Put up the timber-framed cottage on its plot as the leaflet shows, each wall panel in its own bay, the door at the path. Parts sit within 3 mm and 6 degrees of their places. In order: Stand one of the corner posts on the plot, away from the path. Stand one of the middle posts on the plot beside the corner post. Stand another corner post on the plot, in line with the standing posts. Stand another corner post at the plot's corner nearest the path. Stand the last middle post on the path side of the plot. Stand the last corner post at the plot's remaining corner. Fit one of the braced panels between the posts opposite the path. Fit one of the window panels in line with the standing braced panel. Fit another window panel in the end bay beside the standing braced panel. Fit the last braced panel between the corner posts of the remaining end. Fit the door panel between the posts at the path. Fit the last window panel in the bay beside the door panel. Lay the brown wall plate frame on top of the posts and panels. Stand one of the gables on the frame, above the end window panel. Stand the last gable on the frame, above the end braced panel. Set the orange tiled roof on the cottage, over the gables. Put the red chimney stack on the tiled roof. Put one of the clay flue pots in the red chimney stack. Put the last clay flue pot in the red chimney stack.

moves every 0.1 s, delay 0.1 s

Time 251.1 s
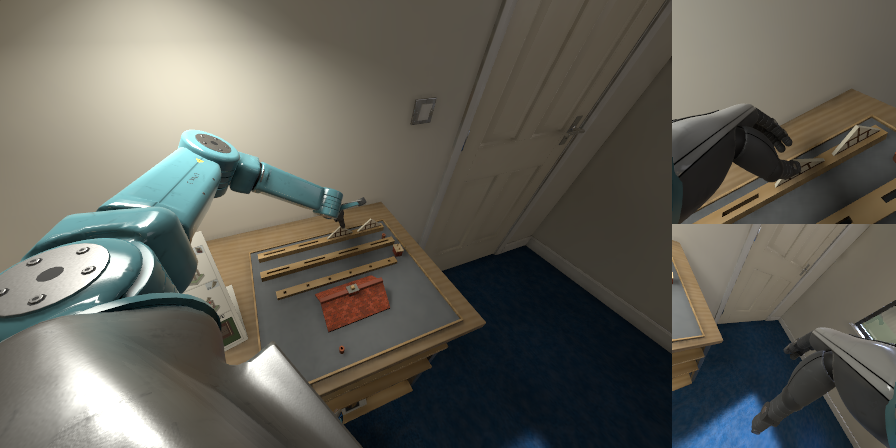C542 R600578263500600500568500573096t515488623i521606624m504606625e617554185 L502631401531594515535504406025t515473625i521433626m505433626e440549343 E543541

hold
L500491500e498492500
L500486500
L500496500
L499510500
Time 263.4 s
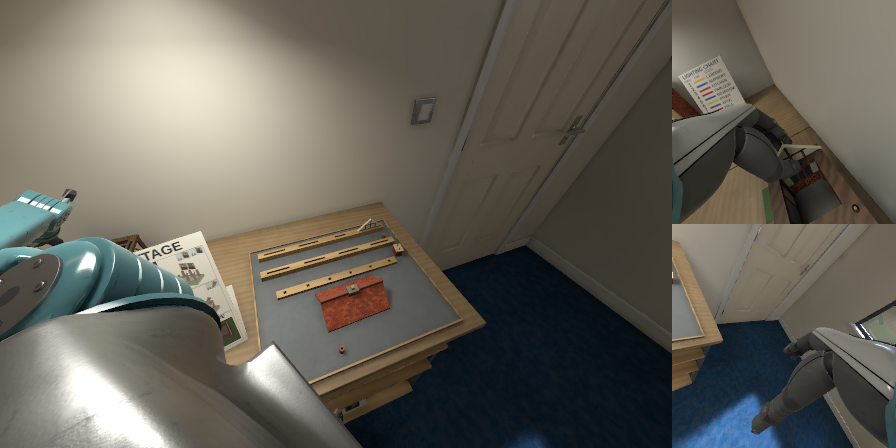C542 R600578263500600500568500573096t515488623i521606624m504606625e617554185 L310615350480594528593510534024t515472624i521434625m504434625e382556285 E543541

L500475500
L510478503500502500500
L527483510500507500500
L541489514501510499500
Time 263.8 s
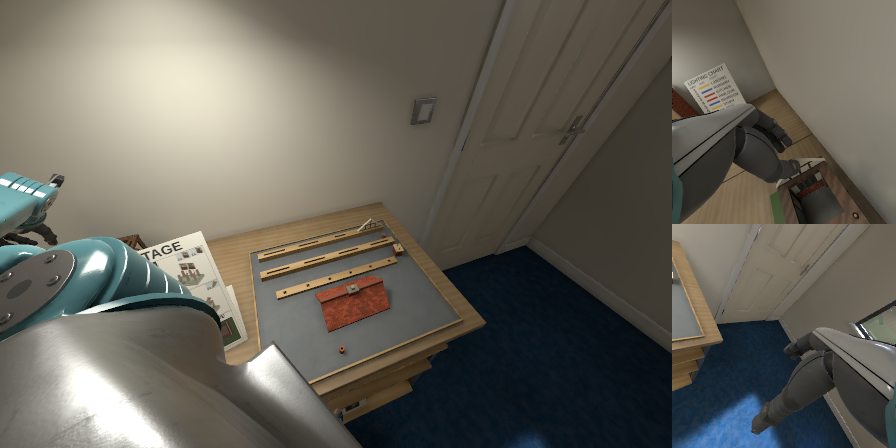C542 R600578263500600500568500573096t515488623i521606624m504606625e617554185 L312605351480594528594510533024t515472624i521434625m504434625e381551282 E543541

L549495517501512499500
L552499518500512499500
L554501518500512499500
L554502517500512499500
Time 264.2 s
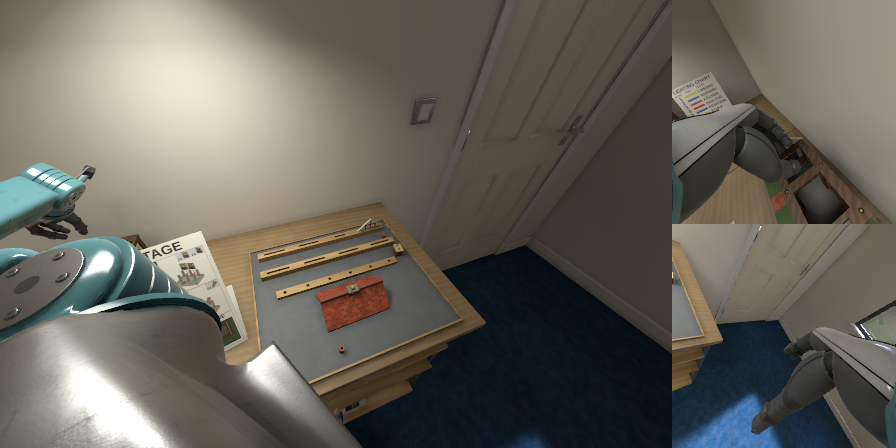C542 R600578263500600500568500573096t515488623i521606624m504606625e617554185 L332602358485594532598509518024t515472624i521434625m504434625e380549276 E543541

L554503517500512499500
L554504517500512498500
L554505517500512498500
L554504516500511499500
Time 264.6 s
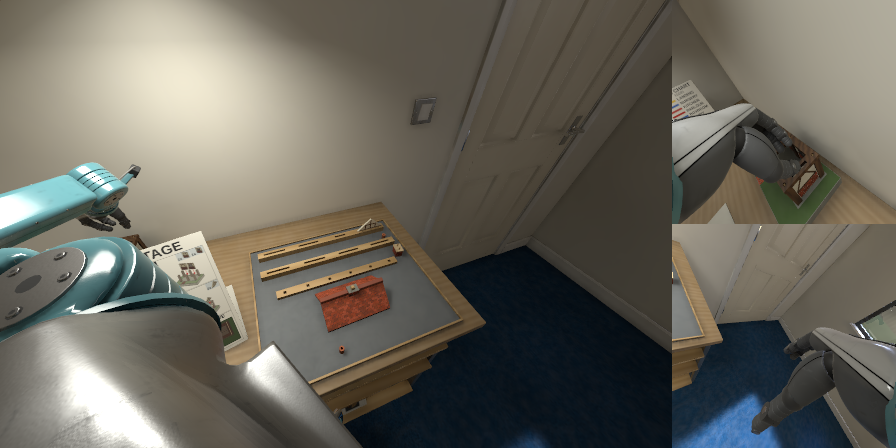C542 R600578263500600500568500573096t515488623i521606624m504606625e617554185 L355603365492594534600508500024t515472624i521434625m504434625e380549276 E543541

L554504516500511499500
L554505516500511499500e503504518
L554505516500511499500e503504520
L553505515500511499500e506502523
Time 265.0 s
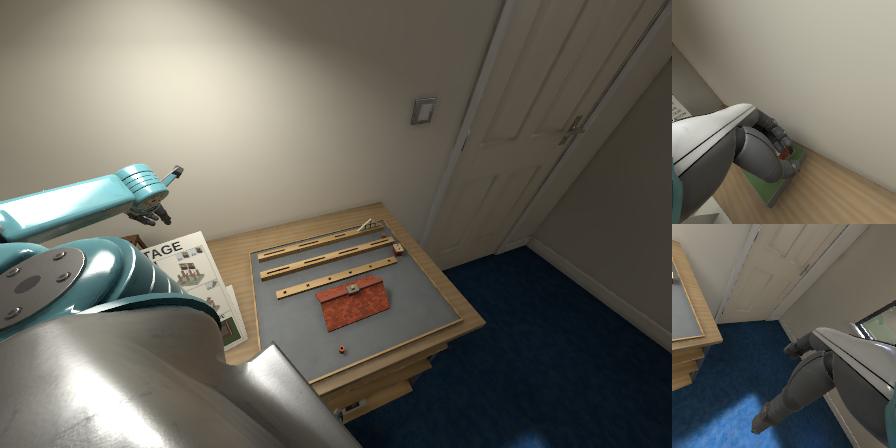C542 R600578263500600500568500573096t515488623i521606624m504606625e617554185 L378605372499594535598507484024t515472624i521434625m504434625e380549283 E543541

L553505515499511499500e507500526
L554505515499511499500
L555505515500511499500
L554506514500510499500
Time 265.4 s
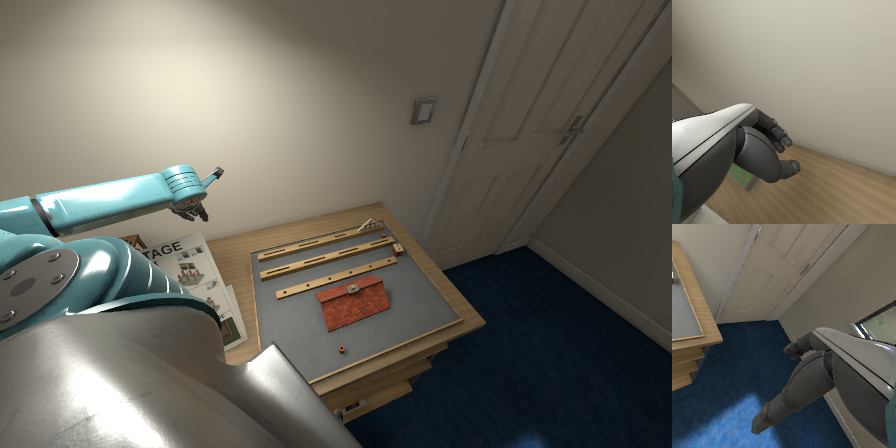C542 R600578263500600500568500573096t515488623i521606624m504606625e617554185 L402607378505594534595507468024t515472624i521434625m504434625e384549294 E543541

L554506514500510499500
L554506515500510499500
L554506514499511499500
L554506514499511499500
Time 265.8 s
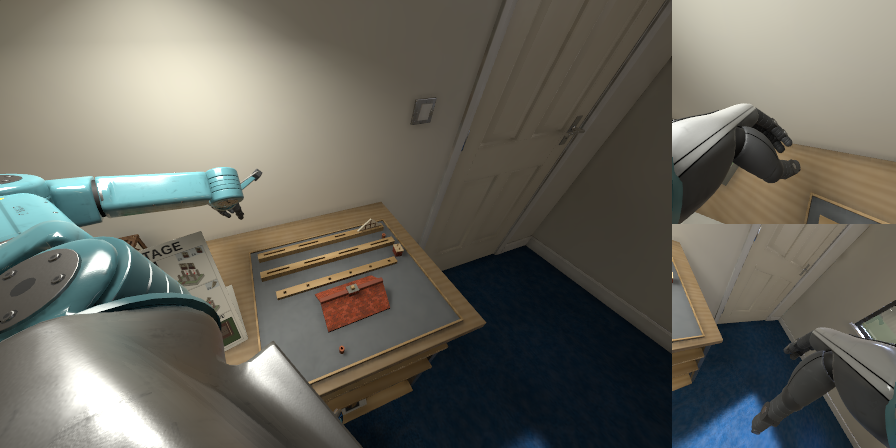C542 R600578263500600500568500573096t515488623i521606624m504606625e617554185 L425609384511594533589506455024t515472624i521434625m504434625e391547309 E543541

L553506514500510499500
L553507514500510500500
L554507514500511500500
L554507514500511499500
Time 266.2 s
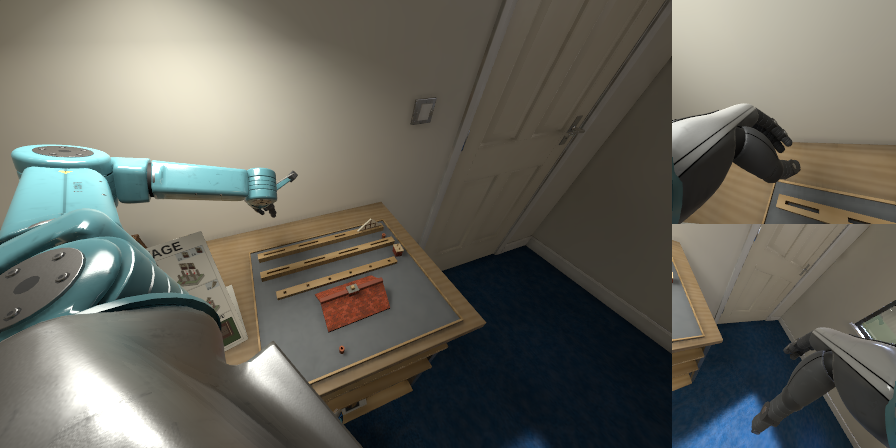C542 R600578263500600500568500573096t515488623i521606624m504606625e617554185 L449612390516594530581505441024t515472624i521434625m504434625e403544324 E543541

L554507513500511499500e540493528
L554507513500511500500
L554506514500511500500
L554509513500511500500
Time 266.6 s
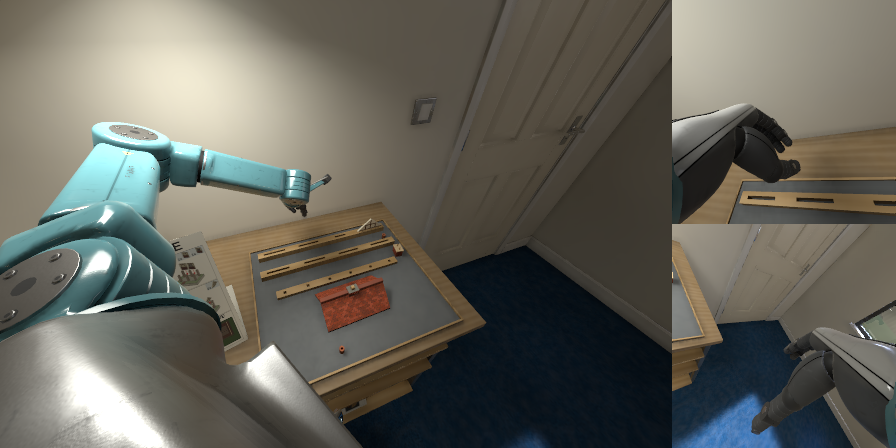C542 R600578263500600500568500573096t515488623i521606624m504606625e617554185 L472615396521594527570505429024t515472624i521434625m504434625e420542336 E543541

L554508514500511499500
L553509514500511499500
L553509514500511499500e544503509
L553510514500511500500
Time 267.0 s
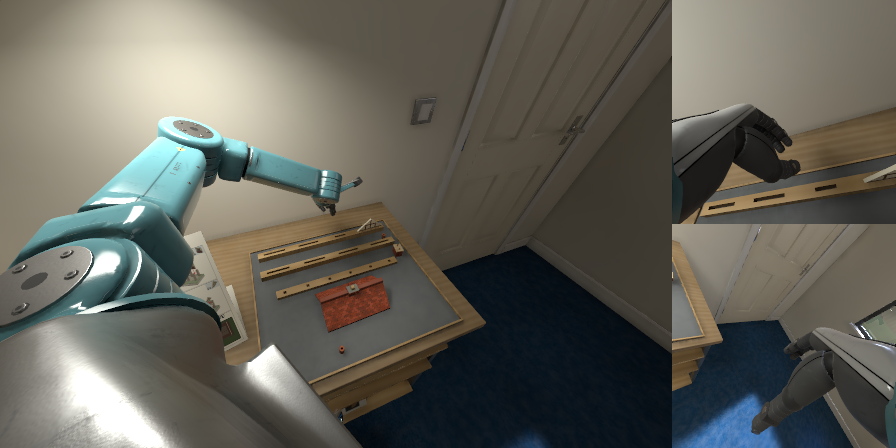C542 R600578263500600500568500573096t515488623i521606624m504606625e617554185 L495619402526594523558504419024t515472624i521434625m504434625e438543343 E543541

L554510514500512500500
L553513513500512500500
L551514514501511500500
L540516511501509500500
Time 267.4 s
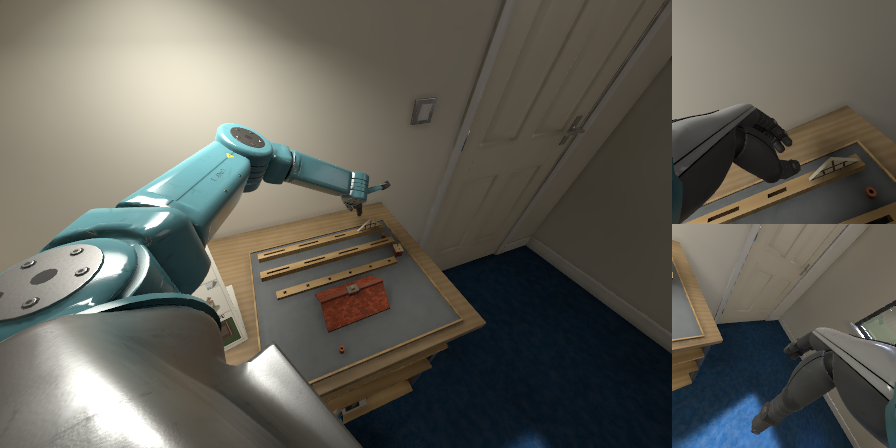C542 R600578263500600500568500573096t515488623i521606624m504606625e617554185 L519624407529594517543503410024t515472624i521434625m504434625e458547344 E543541

L523518507501506499500e528515494
L508515503
L501507502
hold
